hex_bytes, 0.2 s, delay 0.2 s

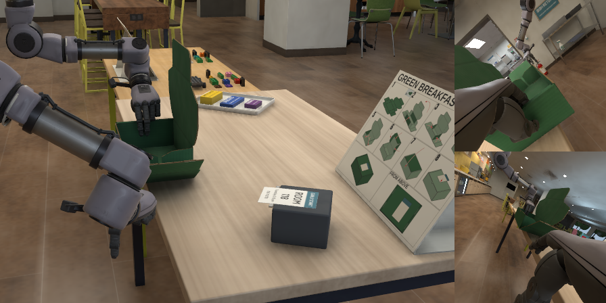R -196 523 945, -11 92 37, 19 -35 92, 96, tips 15 -11 123, 26 105 125, 5 106 125, -11 40 67, -27 37 61. L -236 493 1463, 11 96 -26, -26 28 93, 5, tips 16 -35 123, 21 -56 125, 5 -55 126, -12 -44 55, -28 -40 51. Base. Camera 1345, 0 35 94, 100 -1 0

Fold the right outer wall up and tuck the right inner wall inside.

7A187F7E57DC7FF7524E980185A7FF7F77A58038007A7800800800800800800800800800800800800800FFF800800800800800800800800800800800800800800800800800800
